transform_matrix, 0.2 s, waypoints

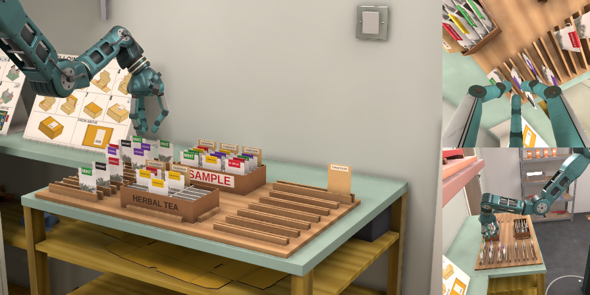R 596 2 139, 0 0 -100, -48 88 0, 20, tips 0 -19 153, 15 9 153, -16 9 152. Base. Camera -853 -1279 614, 78 56 -27, 58 -82 -1
matrix: -0.877 -0.481 -0.003 0.596 -0.481 0.877 -0.004 0.002 0.005 -0.002 -1.000 0.139; gripper: 0.020; thumb: 0.000 -0.019 0.153; index: 0.015 0.009 0.153; middle: -0.016 0.009 0.152
base: 0.000 0.000 0.000

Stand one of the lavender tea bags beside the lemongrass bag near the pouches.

matrix: -0.878 -0.478 0.001 0.603 -0.478 0.878 -0.002 0.012 0.000 -0.002 -1.000 0.139
